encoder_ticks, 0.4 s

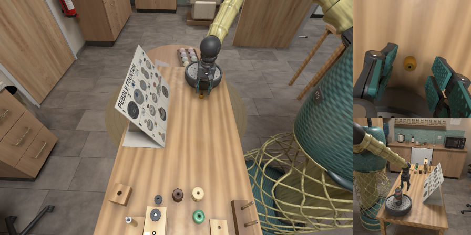R joints 119 39 39 125 93 53 -24, 580 -174 885, -1 0 -100, 99 15 -1, 50. Torso joints 680. Base. Camera 504 504 1458, 20 -60 -78, -95 -33 1
3404,2495,2497,3473,3104,2650,1776,50,680,0,0,2048

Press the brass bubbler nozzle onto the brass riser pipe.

3389,2504,2483,3464,3085,2637,1768,42,680,0,0,2048
